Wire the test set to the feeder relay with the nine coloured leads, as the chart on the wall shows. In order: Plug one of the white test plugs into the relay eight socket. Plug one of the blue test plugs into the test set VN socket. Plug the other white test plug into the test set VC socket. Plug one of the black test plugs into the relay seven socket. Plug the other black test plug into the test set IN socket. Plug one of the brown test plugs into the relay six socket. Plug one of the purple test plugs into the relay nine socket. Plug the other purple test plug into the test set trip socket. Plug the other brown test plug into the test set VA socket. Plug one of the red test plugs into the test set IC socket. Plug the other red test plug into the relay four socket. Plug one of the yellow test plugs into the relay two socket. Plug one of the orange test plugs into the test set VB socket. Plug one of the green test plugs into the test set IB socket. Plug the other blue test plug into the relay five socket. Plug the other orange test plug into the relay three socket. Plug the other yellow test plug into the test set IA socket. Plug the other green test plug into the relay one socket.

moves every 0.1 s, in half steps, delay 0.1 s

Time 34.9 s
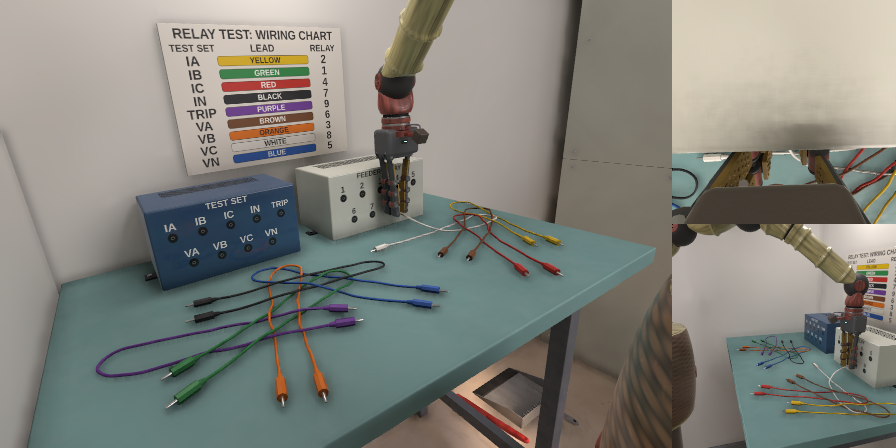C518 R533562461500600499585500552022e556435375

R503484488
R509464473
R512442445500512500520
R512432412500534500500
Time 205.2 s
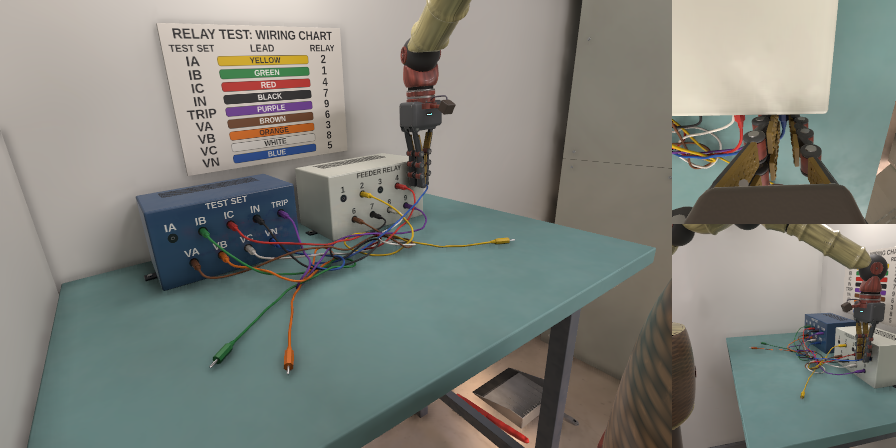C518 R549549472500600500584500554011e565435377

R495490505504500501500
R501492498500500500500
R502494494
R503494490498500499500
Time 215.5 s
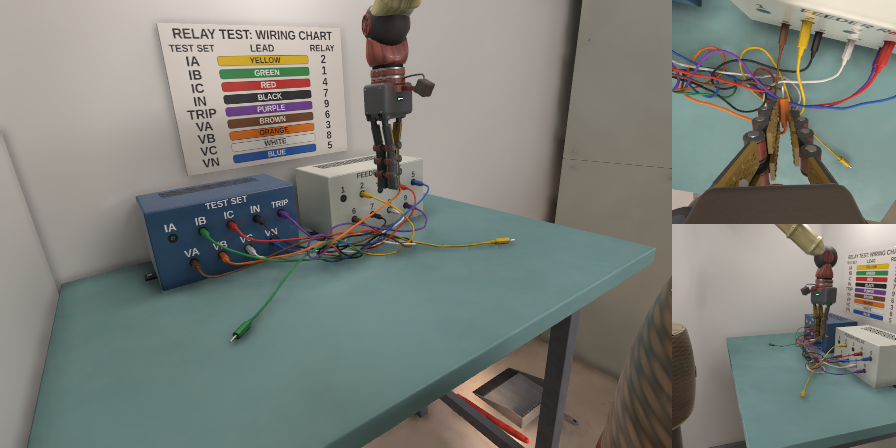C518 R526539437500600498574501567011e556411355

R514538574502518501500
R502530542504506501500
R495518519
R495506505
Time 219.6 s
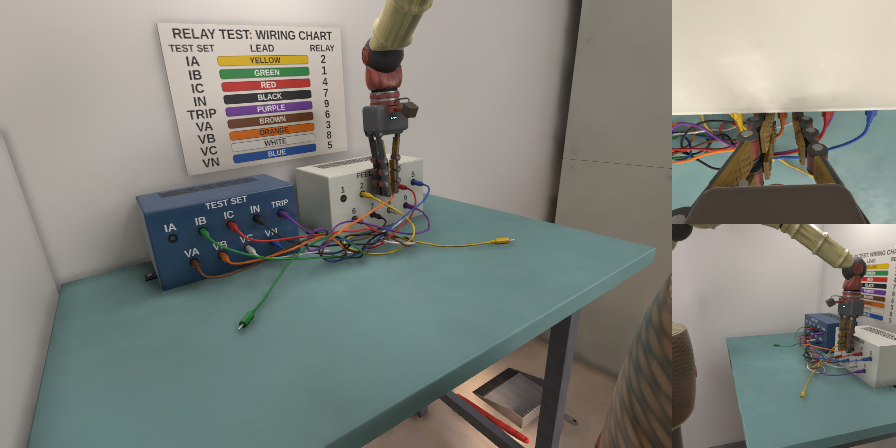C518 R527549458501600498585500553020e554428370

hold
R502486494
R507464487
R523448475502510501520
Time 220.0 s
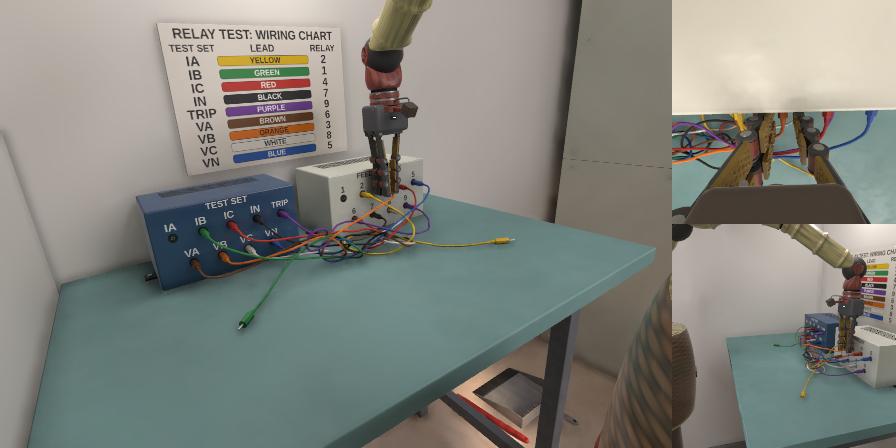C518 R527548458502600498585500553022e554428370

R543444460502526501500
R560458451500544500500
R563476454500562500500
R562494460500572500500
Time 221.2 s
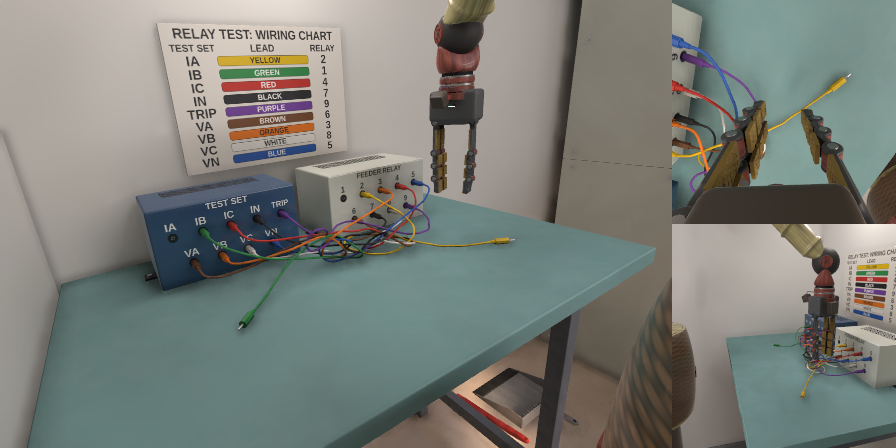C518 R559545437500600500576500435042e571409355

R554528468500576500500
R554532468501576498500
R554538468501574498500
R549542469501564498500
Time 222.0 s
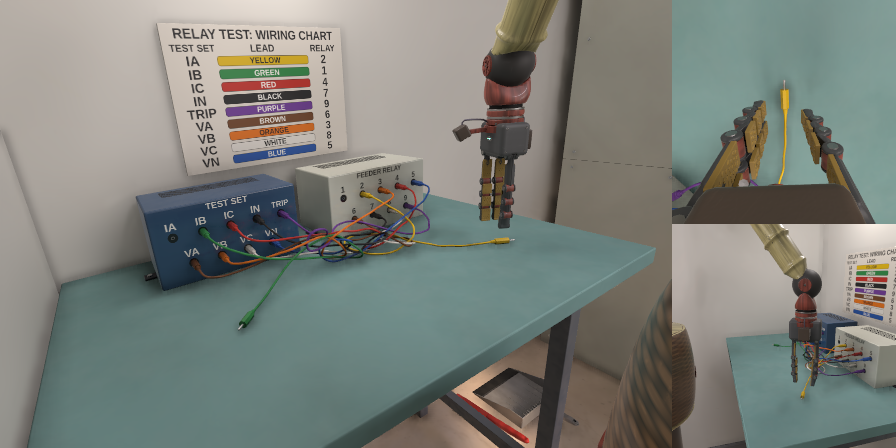C518 R577560427500600500504500400042e580411356

R501502496
hold
hold
hold
R497520497500500500480
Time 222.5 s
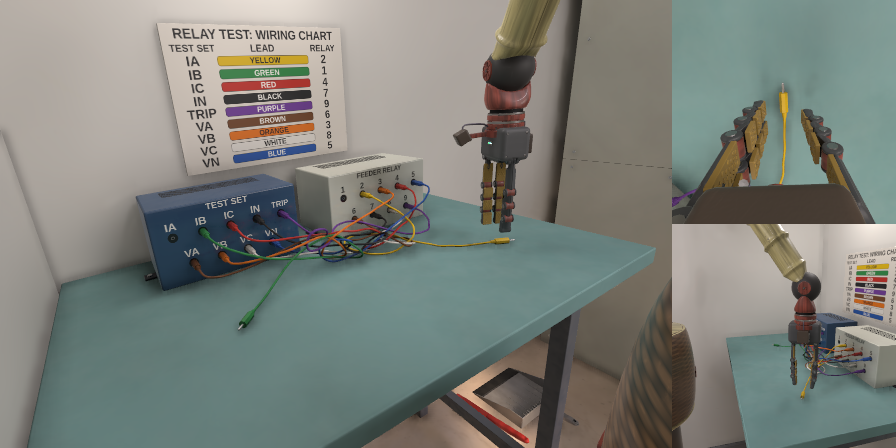C518 R578561427500600500504500400042e580412356

R494540498
R493546496
R496528499502500501500
R499514496
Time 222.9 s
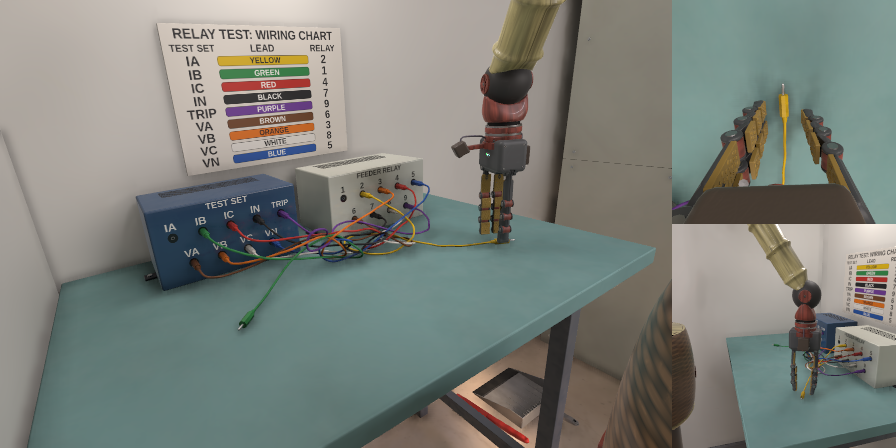C518 R577568427500600499504499400041e579417360

R501508496
R501504498
R501502498
hold
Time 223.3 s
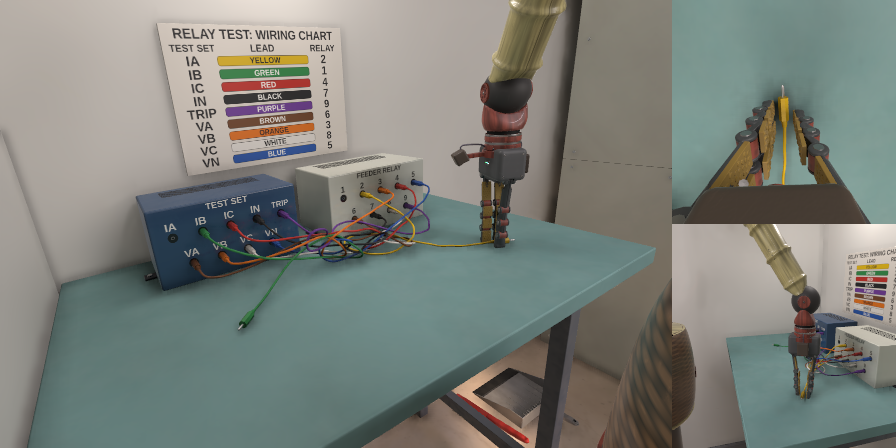C518 R577571427500600500504500400022e579418361

R501500498500500500490
R501500498500500500490
R501500498500500500490
hold
R499500496500500500480
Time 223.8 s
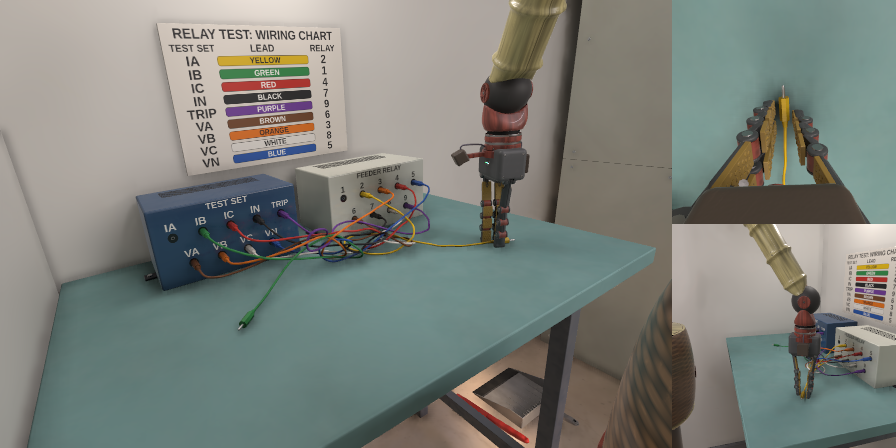C518 R577571427500600500504500400018e579418361

R499498496
hold
hold
hold
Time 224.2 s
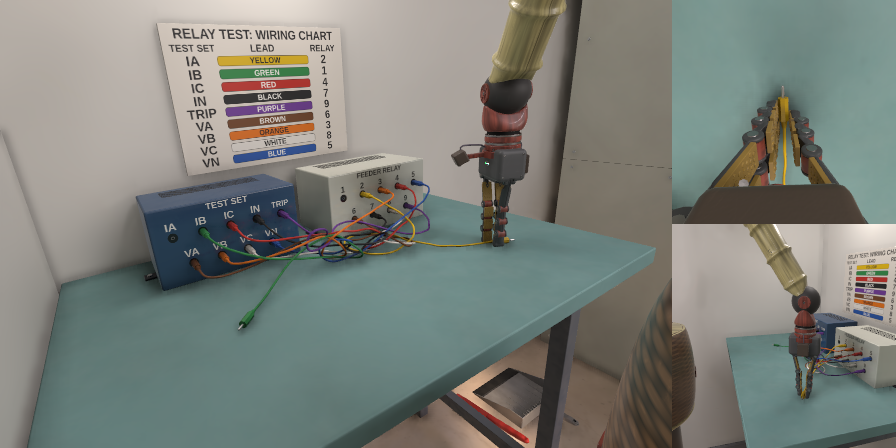C518 R577571427500600500504500400011e579418361

hold
hold
hold
hold
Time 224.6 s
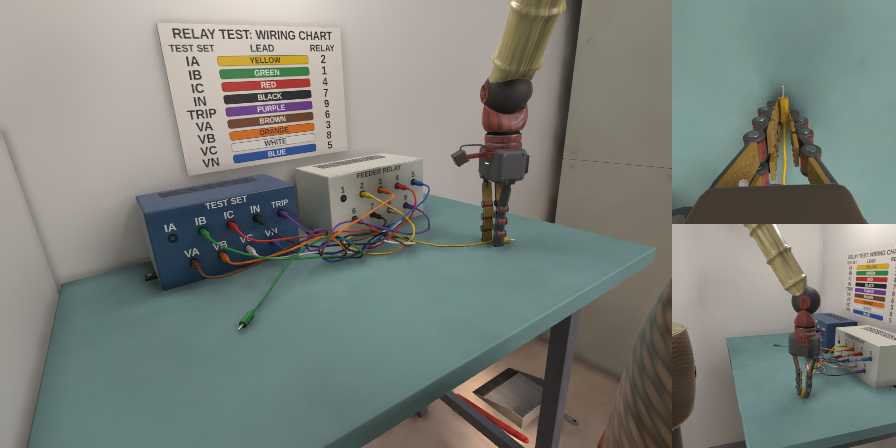C518 R577571427500600500504500400010e579418361

hold
R497474495
R487448493500498500500
R462418488500490500500
R434410475500482500500
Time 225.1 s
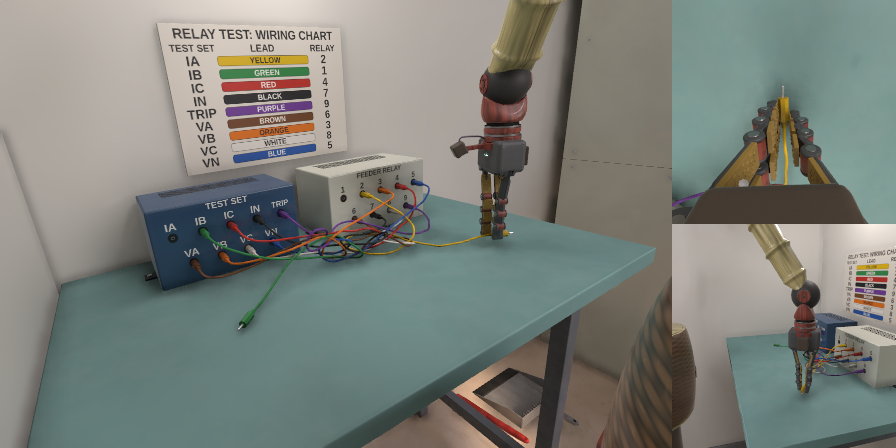C518 R575565426500600500505500400010e579415358

R405414467500468500500
R386430460500456500500
R376446460498444501500
R374454459498438501500
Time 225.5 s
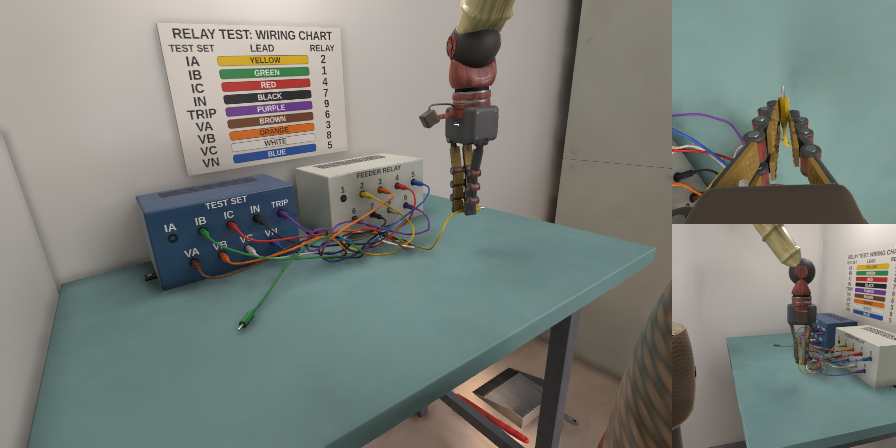C518 R556550420501600501528501404010e571405348

R372462459498436501500
R369466456499436502500
R369472456499436502500
R366472457499436502500
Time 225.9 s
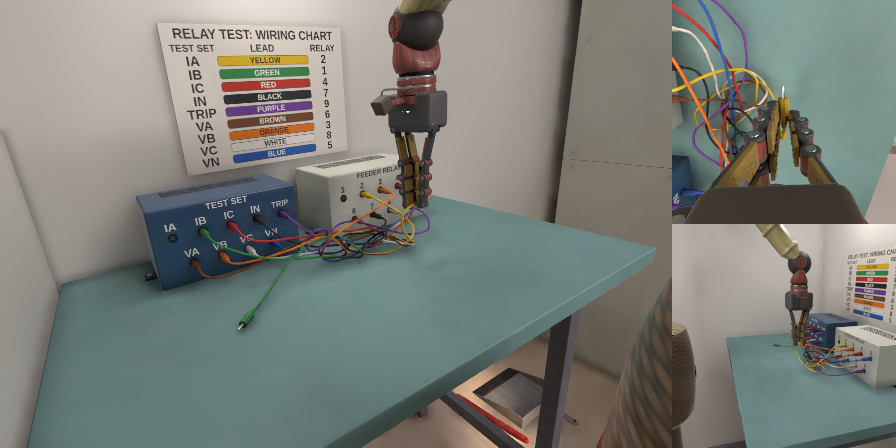C518 R530543413501600500566500425010e560401341

R366476459498436501500
R366480459498436501500
R368486460499436502500
R368488460499436502500
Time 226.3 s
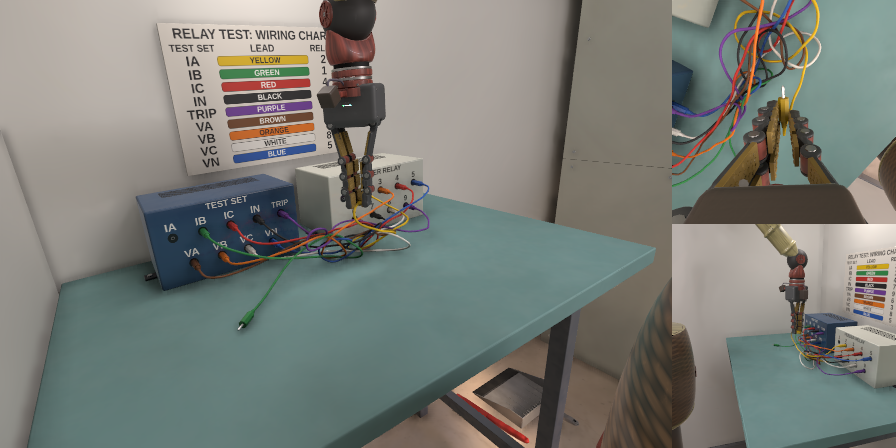C518 R504539405501600500592499460010e548401337

R365488461499436502500
R365490463497436503500
R366496465499436504500
R368498468499438504500
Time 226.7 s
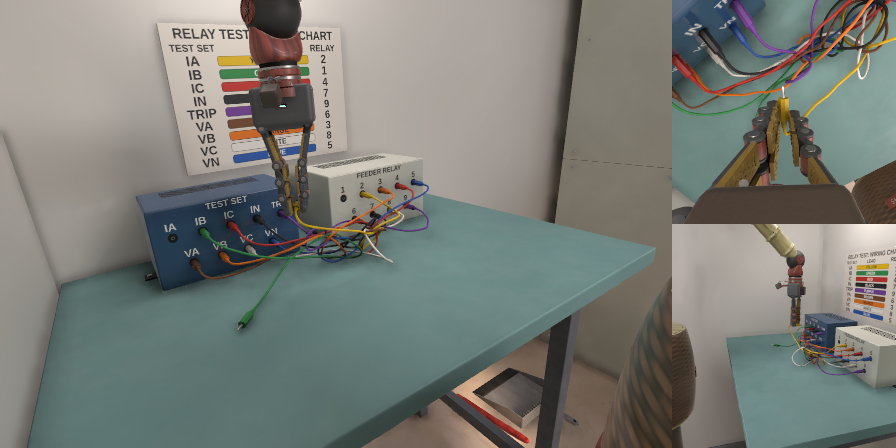C518 R476537398501600500600499503010e535404334

R367504470499440502500
R366508474499444502500
R369520479499456502500
R375528486499468502500
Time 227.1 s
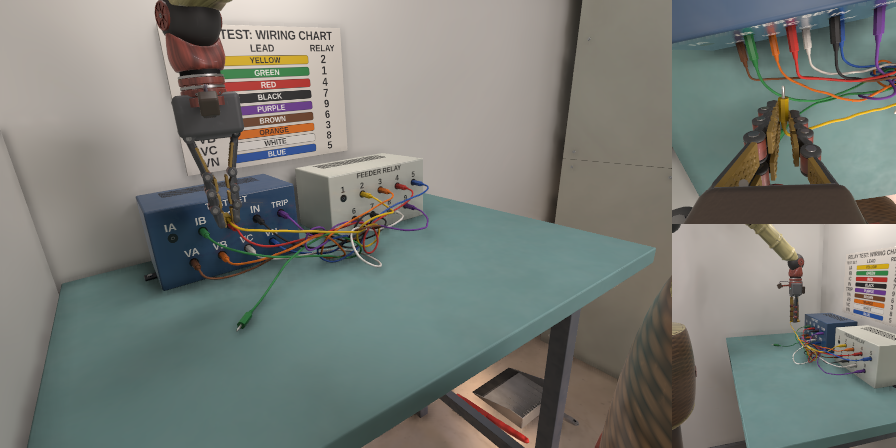C518 R449539392501600500591499543010e520413334

R402532497499482504500
R433534505501492504500
R466526510
R487514509
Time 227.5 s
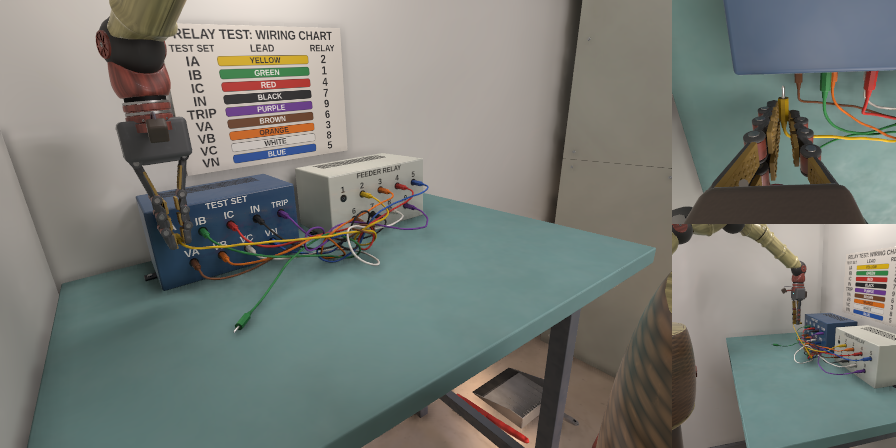C518 R430547392501600499585499553010e507427336

R498504506
hold
hold
hold
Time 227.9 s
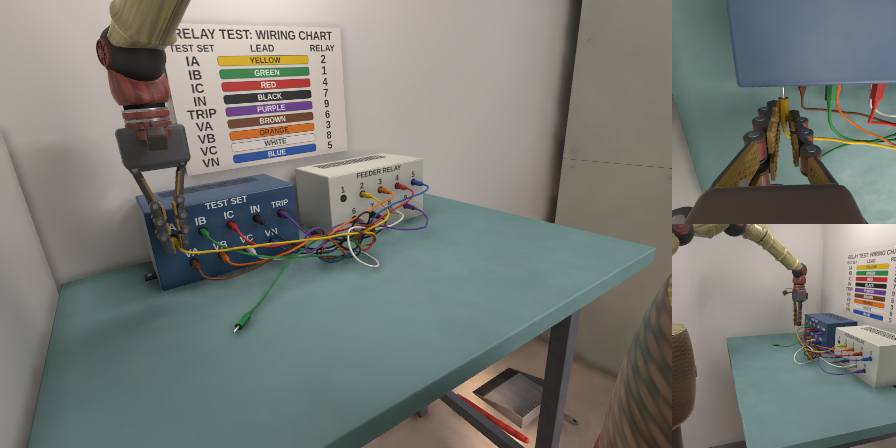C518 R429548393500600500585500553010e506430337

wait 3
R506496500
hold
R506496502
hold
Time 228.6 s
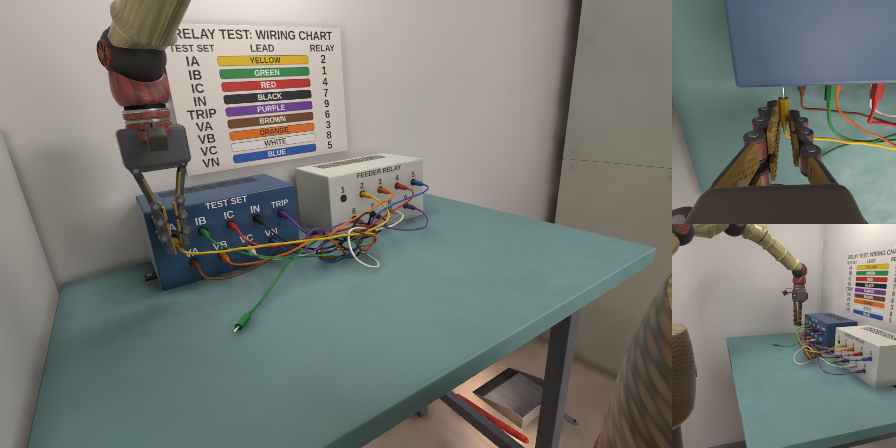C518 R430548393500600500585500553010e506430337

hold
R501496504500498500500
R498496508
R497496512498498499500
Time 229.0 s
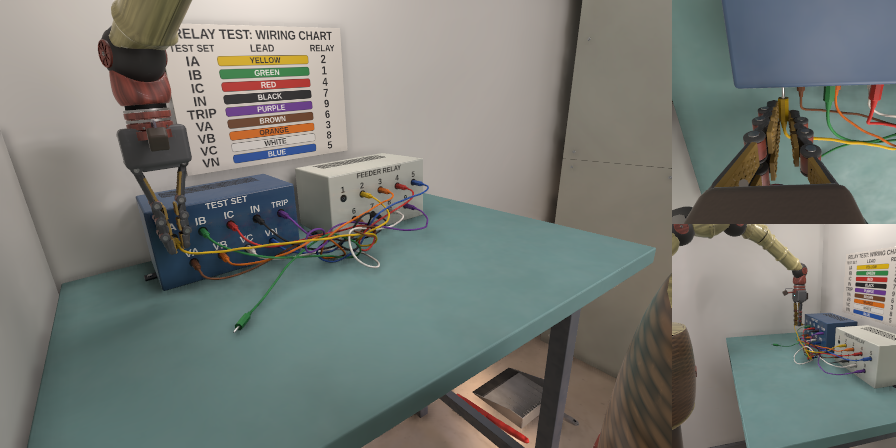C518 R430548394500600500585500553010e506430337

R496496509
R496494509
R496494509501500502500
R495492513
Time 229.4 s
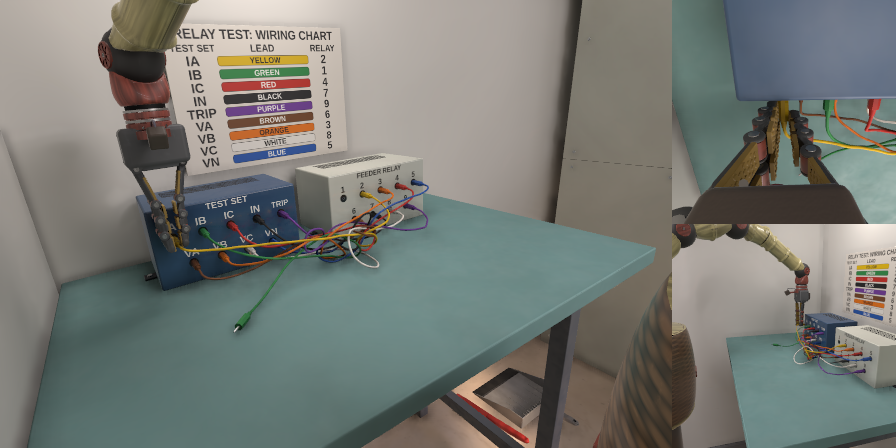C518 R428549396501600499584500554010e505433338

R494492517503500503500
R492490516
R492490516505500505500
R492488516
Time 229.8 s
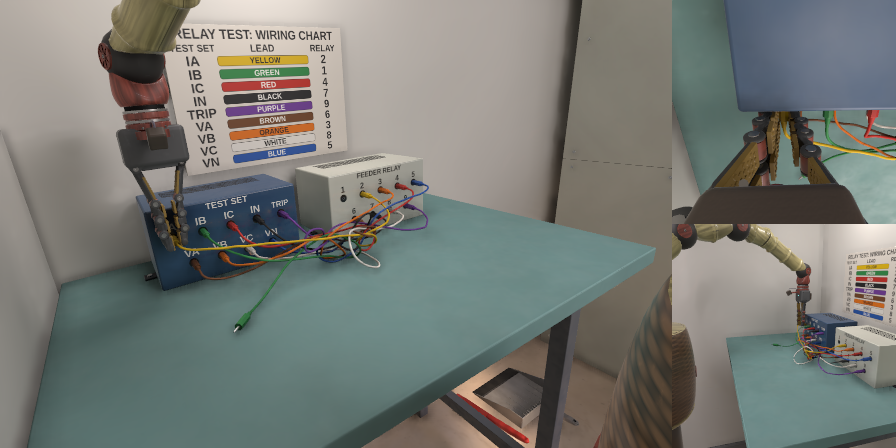C518 R427549398501600499584500554010e504435340

R494488515505500505500
hold
hold
R498490506501500502500
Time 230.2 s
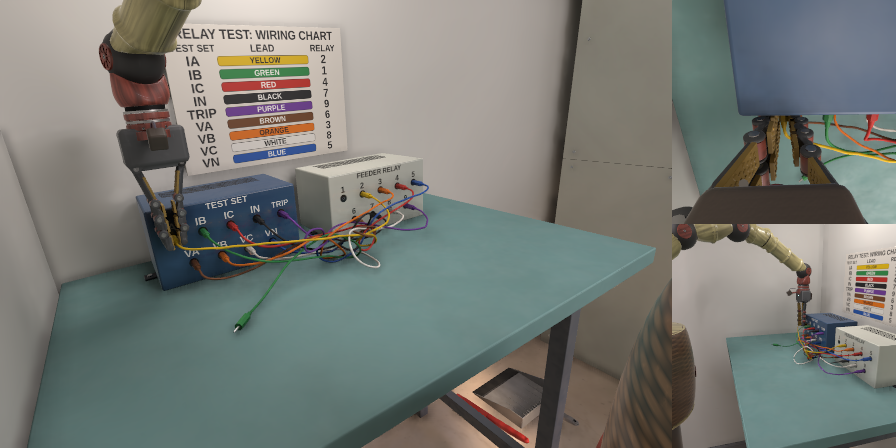C518 R427549398500600500584500554010e504435340

R502492501500500500500
R505492497
R507494496501500498500
R507494496
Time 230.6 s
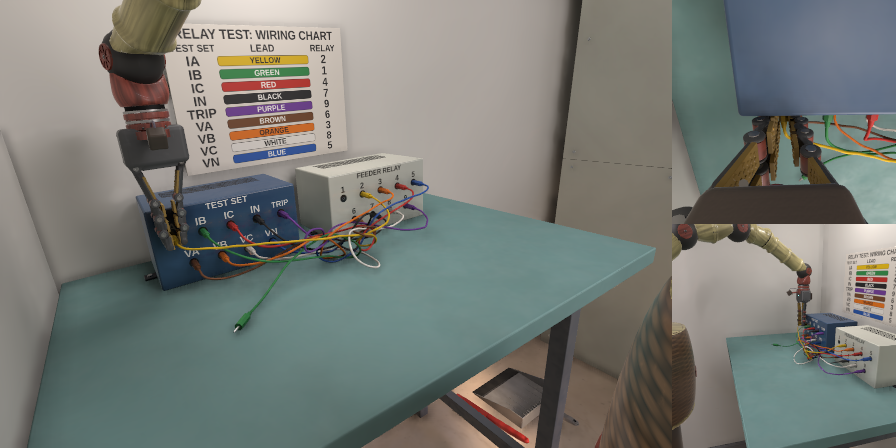C518 R427549398500600499584500554010e504435340

hold
hold
R507494496498502499512
hold
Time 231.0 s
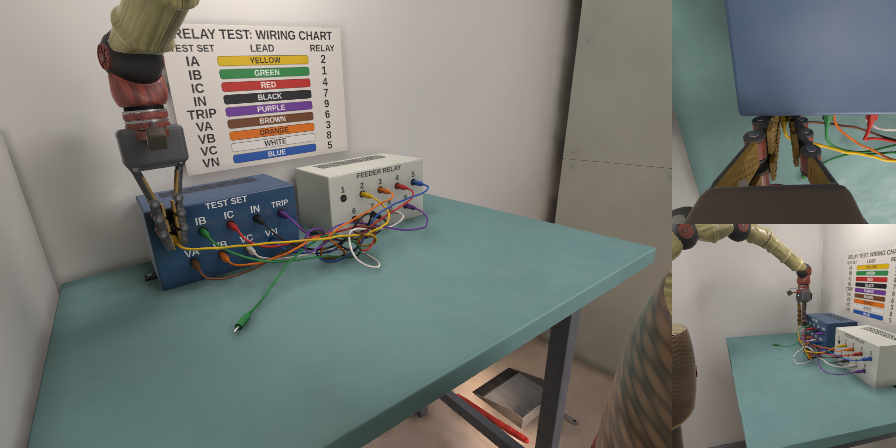C518 R427549398501600499584500554010e504434340

hold
R507494496500500500500
hold
hold
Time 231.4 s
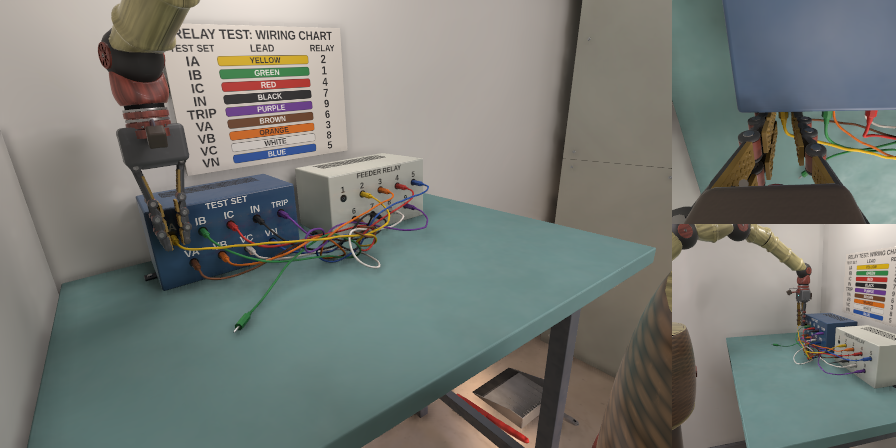C518 R428548398501600499584500554022e504434339

R506490493
R515470481
R527452466499486502519
R541446455499460502500
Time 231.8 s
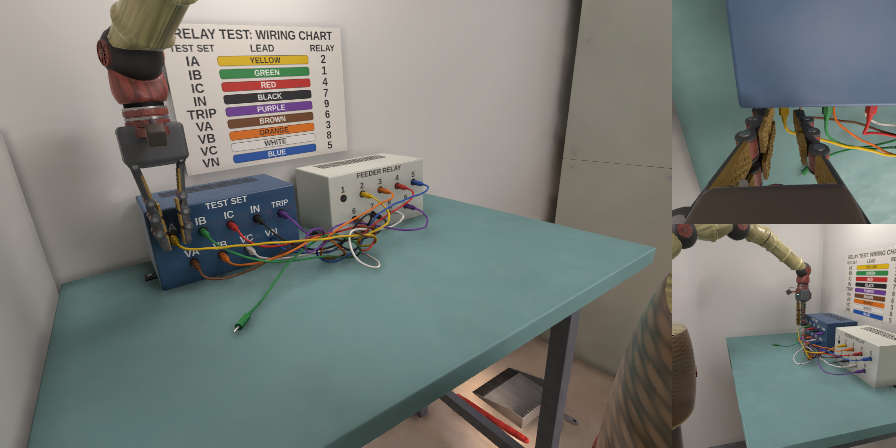C518 R428547397501600499584500554022e505432338

R545456454500438500500
R543474460500426500500
R540492467500424500500
R541502469500424500500
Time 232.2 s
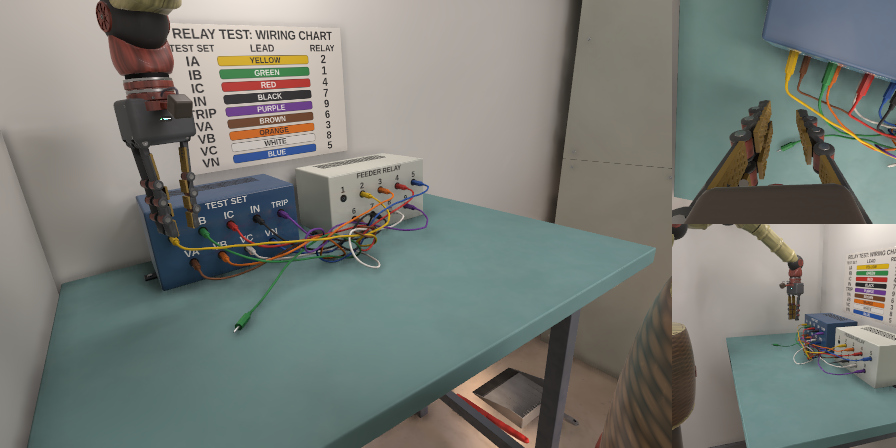C518 R436538388500600500560500580033e511419332

R540506471500424500500
R542510472500422500500
R542514474500422500500
R542518474500424500500
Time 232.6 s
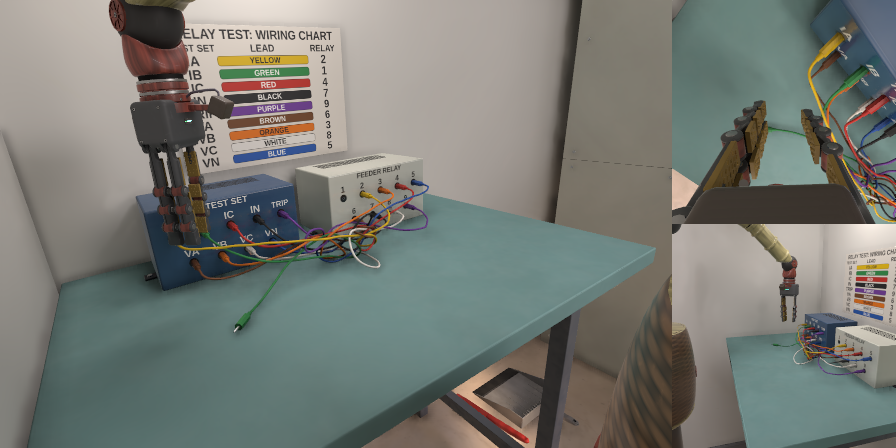C518 R443540382500600500511500599041e516413329

R539522477500424500500
R537524478500424500500
R537528478500422500500
R534530480500422500500
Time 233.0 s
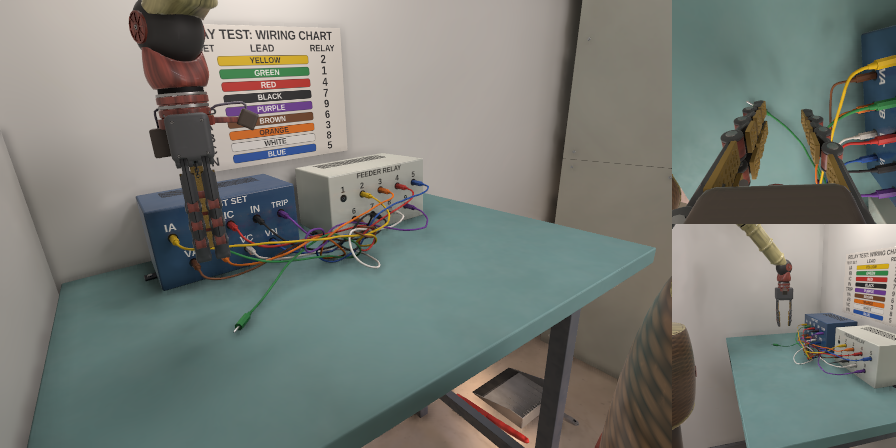C518 R450545377500600500459500591041e519411327

R534532480498422499500
R531532483498424499500
R531538485500432500500
R526542488500444500500
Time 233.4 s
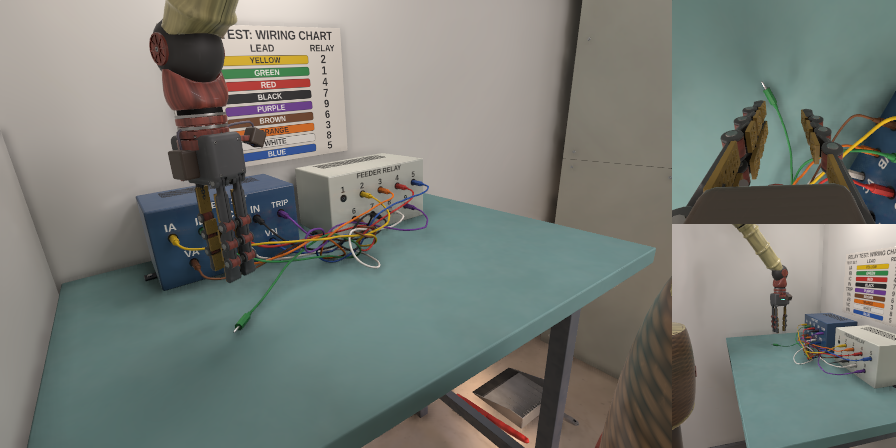C518 R457552374500600500418500557041e520411326

R521540489500460500500
R512530495500480500500
R505514497
R502504499
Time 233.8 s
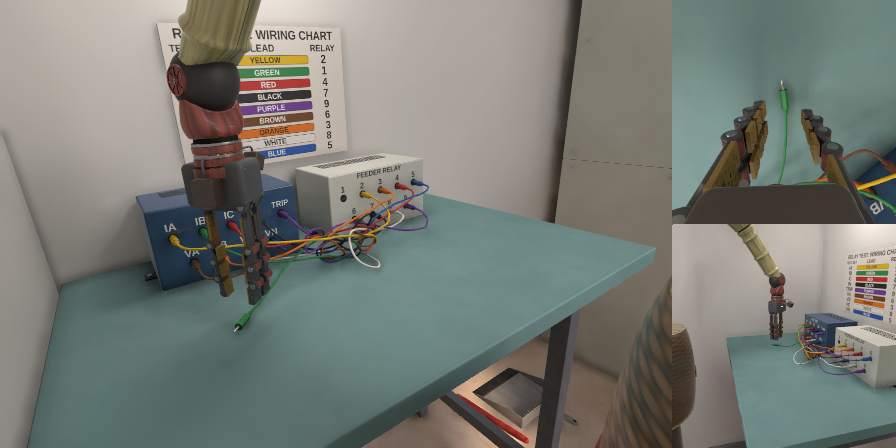C518 R460560372500600500405500531041e519414327

hold
R504496499
hold
R502500501499498502481
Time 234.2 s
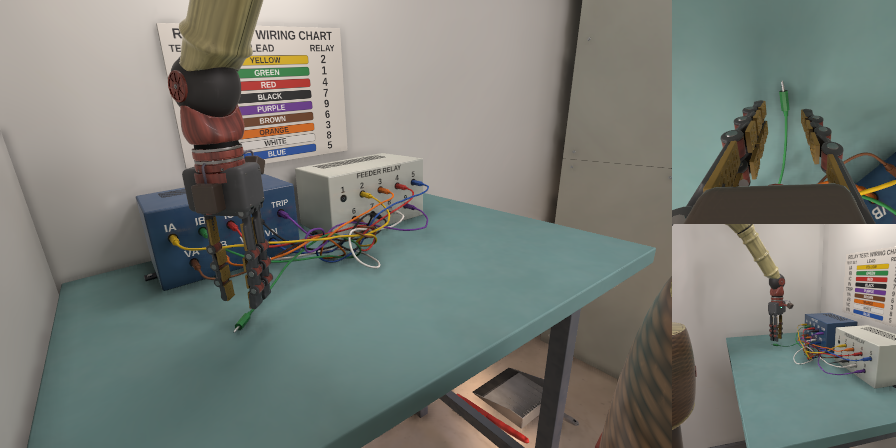C518 R460561371500600500405500531041e519414327

R502520501499492502500
R501540502500486500500
R501542502
R499528502
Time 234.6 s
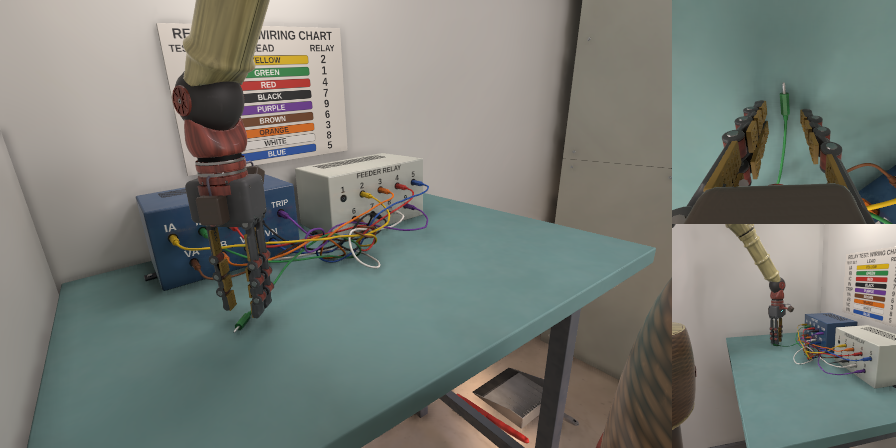C518 R460567372500600500403500525037e517417329

R502514499
R505508497
R504504499
hold
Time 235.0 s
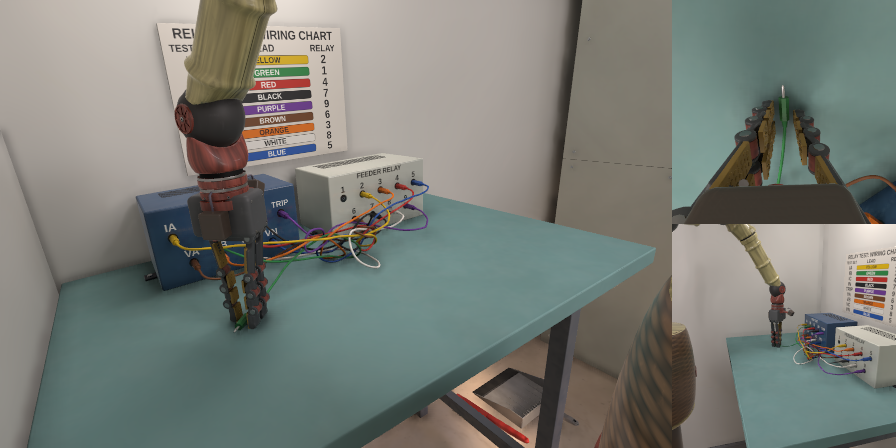C518 R460571372500600500403500525022e516420330

hold
R502500501500500500478
hold
hold
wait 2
